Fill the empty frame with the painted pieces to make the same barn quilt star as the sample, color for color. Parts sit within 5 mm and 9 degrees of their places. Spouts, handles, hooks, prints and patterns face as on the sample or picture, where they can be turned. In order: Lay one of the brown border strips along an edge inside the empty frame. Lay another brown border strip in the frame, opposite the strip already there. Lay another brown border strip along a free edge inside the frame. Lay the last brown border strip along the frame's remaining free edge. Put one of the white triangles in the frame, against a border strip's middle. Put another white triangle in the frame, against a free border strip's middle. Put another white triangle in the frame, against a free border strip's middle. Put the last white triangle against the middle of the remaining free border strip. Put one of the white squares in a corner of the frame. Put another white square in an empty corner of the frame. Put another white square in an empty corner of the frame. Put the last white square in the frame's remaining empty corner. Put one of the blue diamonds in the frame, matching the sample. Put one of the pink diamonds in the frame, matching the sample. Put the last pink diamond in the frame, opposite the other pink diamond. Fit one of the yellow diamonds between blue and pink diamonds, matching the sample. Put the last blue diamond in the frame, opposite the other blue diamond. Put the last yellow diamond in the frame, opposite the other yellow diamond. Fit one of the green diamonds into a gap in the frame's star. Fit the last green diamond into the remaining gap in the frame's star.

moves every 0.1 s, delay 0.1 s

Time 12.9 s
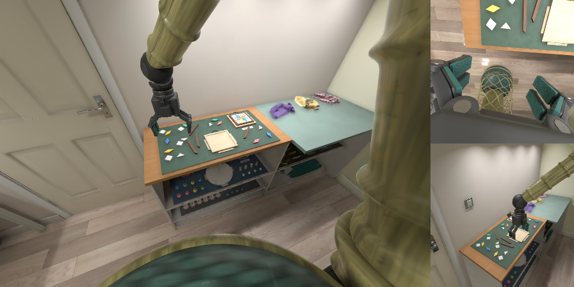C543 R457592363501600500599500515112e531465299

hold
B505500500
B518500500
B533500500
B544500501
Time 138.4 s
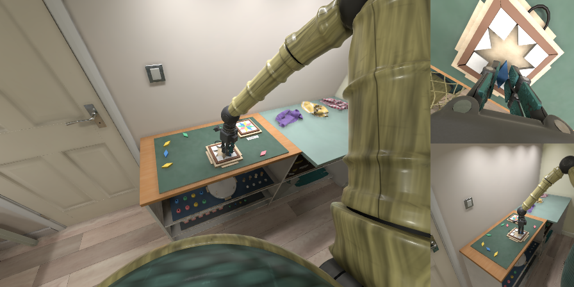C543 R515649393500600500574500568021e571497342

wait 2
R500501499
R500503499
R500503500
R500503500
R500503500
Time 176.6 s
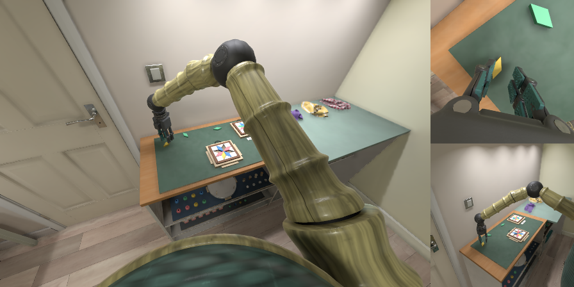C543 R422647417500600499589499454038e511531357

R497506502
R500505501
hold
hold
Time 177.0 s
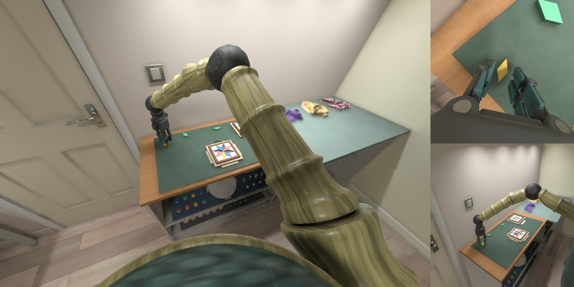C543 R420650418500600500587500451038e507534357

hold
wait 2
R500504500500500500494
R500509500
R500512500
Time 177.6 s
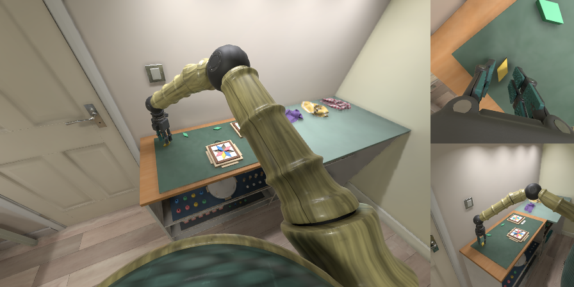C543 R420650418500600500587500452038e507534357

R500511500
R500508499
R500506499
hold
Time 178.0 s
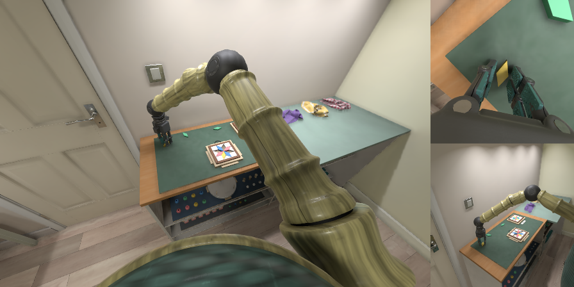C543 R420655418500600500587500452032e506537357

R500501500
R500500500500500500485
hold
hold
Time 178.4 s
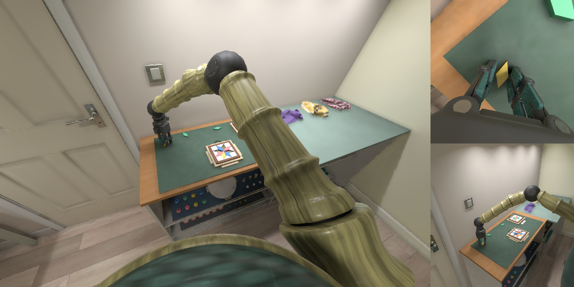C543 R420656418500600500587500452028e506537358

hold
hold
R500500500500500500495
hold
hold
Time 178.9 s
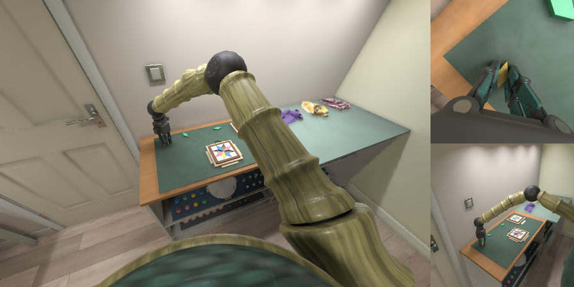C543 R420656418500600500587500452021e506537358

R500494500
R501488500
R502481499e505489498
R505478498500499499500e509487498
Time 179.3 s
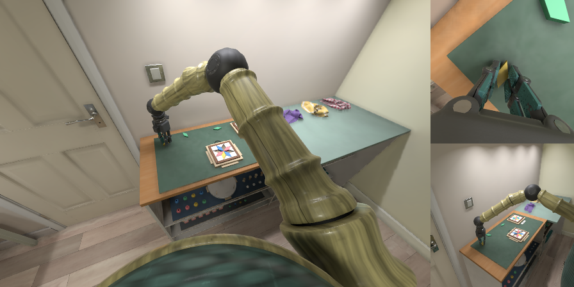C543 R421652418500600500587500452021e506536357

R516479498501497499500
R530484496501495500500
R547491494501493500500
R560497493502491500500e547472500
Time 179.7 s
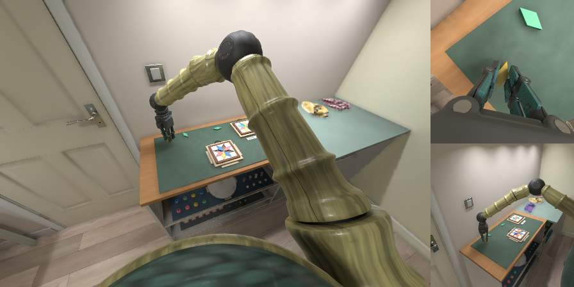C543 R430645417500600502590501457021e514527356

R565500492502490500500e552474499
R567500491502490499500e552475496
R567499491502490498500e551477494
R567499491503490498500e550479492
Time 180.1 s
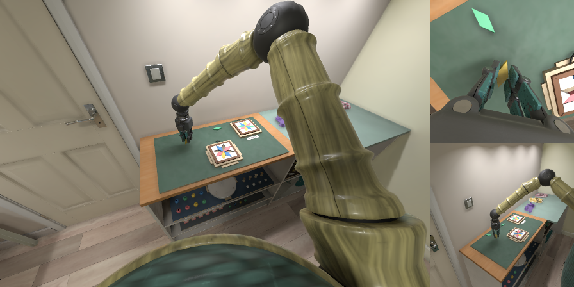C543 R455645414499600505595502469021e535515355

R568500491503490499500e550482490
R568500491502490499500e550484489
R566500492502490498500e549487488
R562501492502490498500e546489488
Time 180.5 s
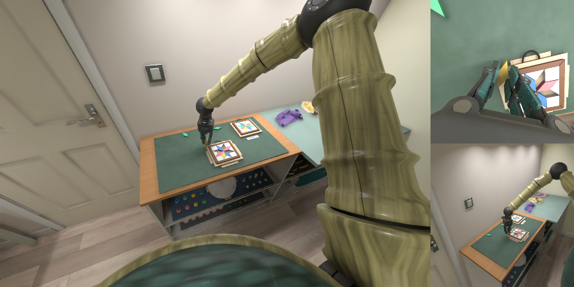C543 R489644409499599510599502486021e558506351

R551502493502492498500e536493489
R537503495501495498500
R521506497500497498500
R508507500
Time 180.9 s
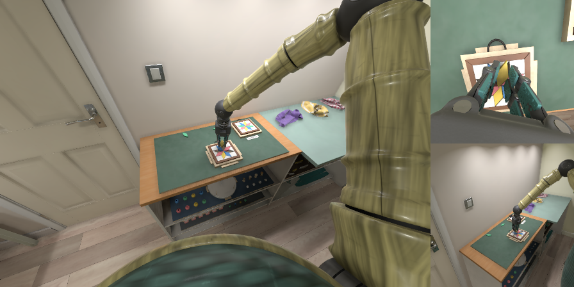C543 R509645407500599513600500496021e574503346

R501506500
R500504500
hold
hold
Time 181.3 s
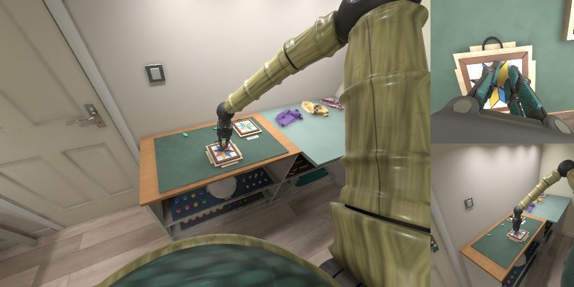C543 R510648407501599513600500497021e574503346

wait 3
R499501500
R499502500
R500503499
R500503499
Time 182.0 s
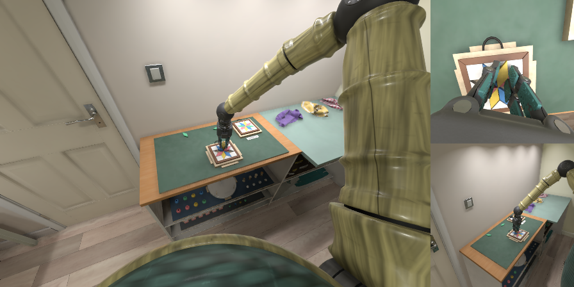C543 R510648407501599513600500497021e574504347

R500502499
R500501497
R500501496
R500500496
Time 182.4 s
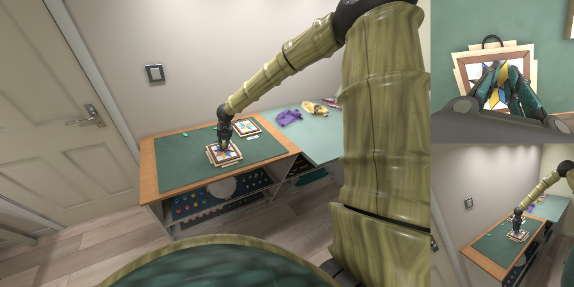C543 R510649406501599513600500497021e573504347

R500500498499499500500
R500502500498499501500
R500503501496500501500
R500503501493501500500
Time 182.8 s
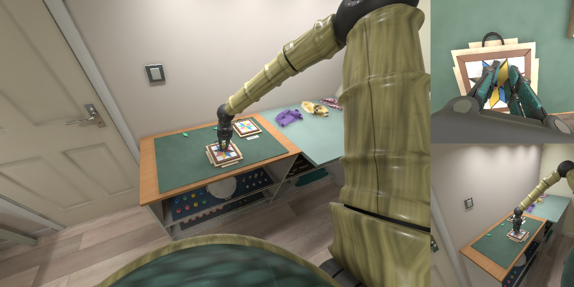C543 R510650405500599511600500498021e575505347

R499501502493500500500
R499501503494500500500
R500501502496500500500
Re507507503
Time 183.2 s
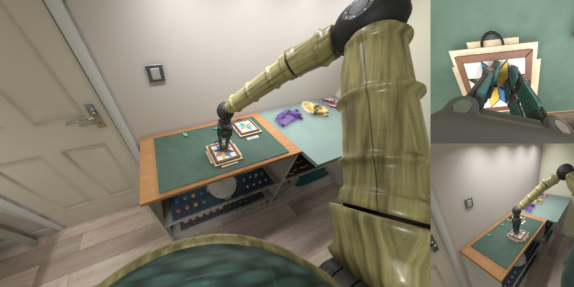C543 R510651406500600501600500497021e578510350

R500500500499500500510
R500500500500500500505
hold
hold
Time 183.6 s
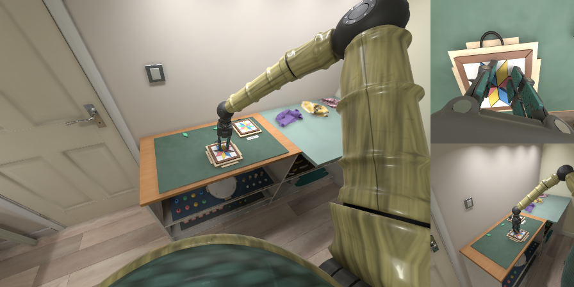C543 R510651406500600500600500498026e580512351

hold
hold
hold
hold
R500496500500500500512
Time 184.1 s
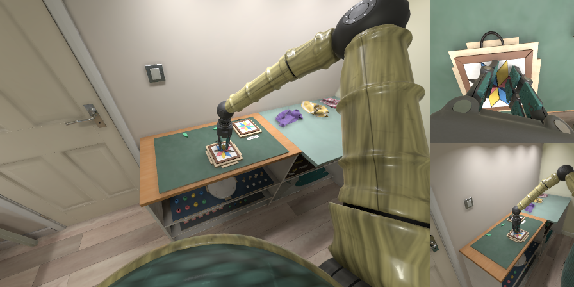C543 R510651407500600500600500498026e580512351

R499492500
R494489503500498500500
R486488507500495500500
R471492515500490500500
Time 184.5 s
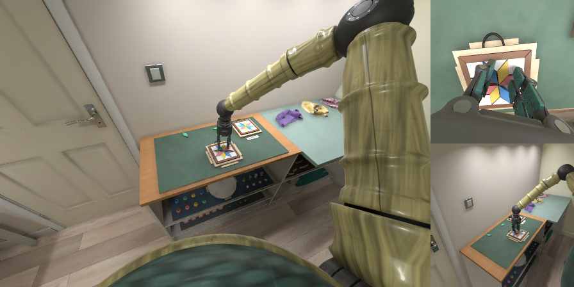C543 R509648407500600500600500499038e580511350

R457497522500485500500
R447499528500481500500e467525521
R441499530500479500500e463530522
R440500531500478500500e458532521
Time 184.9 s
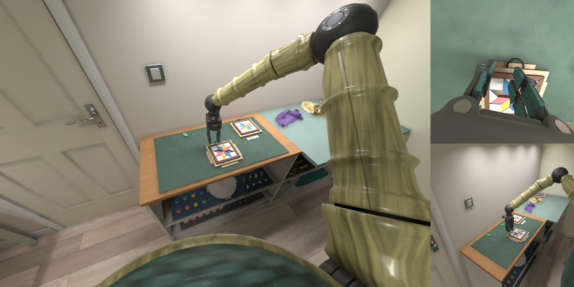C543 R492646416500600500598500520038e570517356

R440500532501478500500e455532518
R439500532501478501500e453534516
R441500531501479501500e452535513
R448502527501482500500e455533509
